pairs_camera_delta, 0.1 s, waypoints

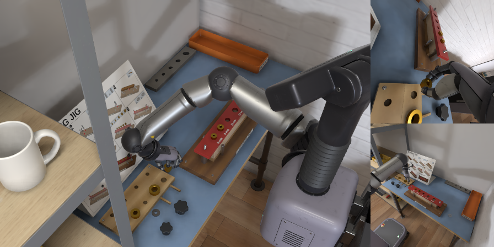R -55 134 1280, 0 67 74, 95 -24 22, 20, tips 13 23 104, 20 55 106, 5 55 105, -8 35 50. Base. Camera 1113, 0 -67 -74

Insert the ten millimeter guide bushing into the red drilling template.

position x=+61 y=-69 z=+1 rotation rx=+0.0 ry=-3.7 rz=-4.0 grip=-15 thumb thumb_x=+1 thumb_y=+7 thumb_z=-2 index index_x=-1 index_y=-4 index_z=-1 middle middle_x=+0 middle_y=-2 middle_z=-1 ring ring_x=+0 ring_y=+0 ring_z=+0 | base forward=+0 left=+1 turn_left=+0.0
